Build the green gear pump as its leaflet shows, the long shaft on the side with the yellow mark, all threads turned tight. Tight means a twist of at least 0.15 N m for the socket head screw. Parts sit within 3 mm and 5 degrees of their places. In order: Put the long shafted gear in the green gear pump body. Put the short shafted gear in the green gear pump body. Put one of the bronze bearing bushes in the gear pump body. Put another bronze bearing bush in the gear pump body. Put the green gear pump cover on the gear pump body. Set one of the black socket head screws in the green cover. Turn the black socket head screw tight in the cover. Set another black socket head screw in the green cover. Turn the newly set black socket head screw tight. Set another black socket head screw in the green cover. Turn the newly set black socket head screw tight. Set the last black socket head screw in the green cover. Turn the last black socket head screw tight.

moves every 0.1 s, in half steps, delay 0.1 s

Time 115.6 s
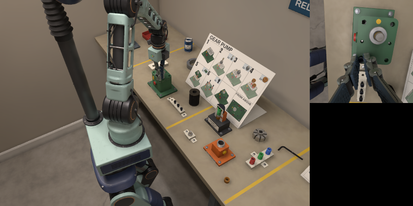C546 R495707503500600500566500575011e469581440

hold
R500498500
R500500500500494500500
R500502500500462500500
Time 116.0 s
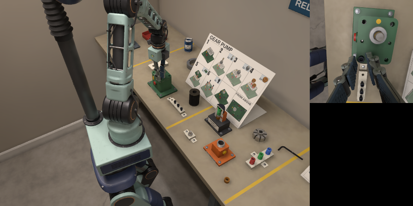C546 R495707503500600500565500576021e469581440

R500504500500426500500
R500502500500412500500
R500502500500414500481
R499500501500448500500
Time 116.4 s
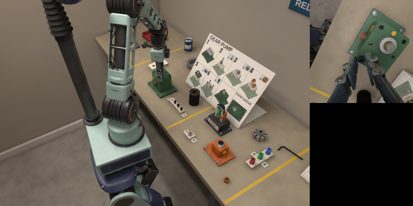C546 R495707503500600500510500599013e472581439

R500500500500482500500
hold
hold
hold
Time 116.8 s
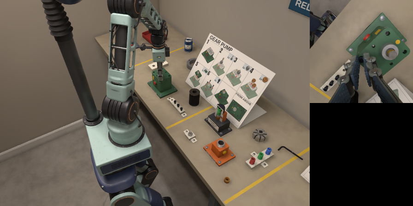C546 R495707503500600500502500600010e472581439

R499500499500506500500
R499500499500538500500
R499502499500576500500
R499502499499592501500
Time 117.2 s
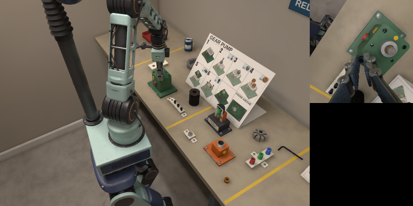C546 R495707503500600500521500598011e472581439

R501502499499588501500
R501502499500554500500
R499502499500520500500
hold
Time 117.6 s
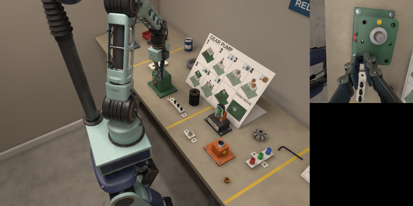C546 R495707503500600500566500575011e469581440

hold
R499500499
R500498500500500500510
R500498500500500500507
R500498500
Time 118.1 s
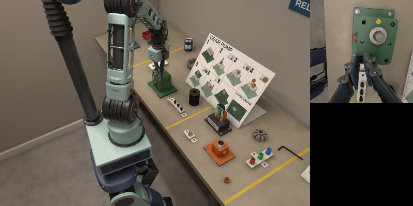C546 R495707503500600500566500575013e469581440

hold
R500500500500494500500
R500502500500462500500
R500502500500426500500
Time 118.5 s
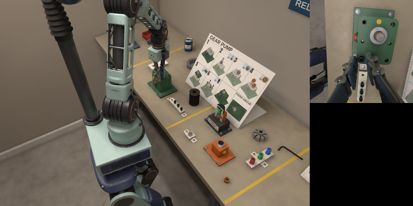C546 R494707503500600500565500576018e469581439

R500502500500412500500
R500502500500414500481
R500500500500446500500
R500500500500482500500
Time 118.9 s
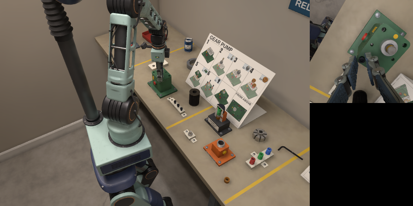C546 R494707502500600500505500600016e472581439

hold
hold
hold
R499500499500506500500
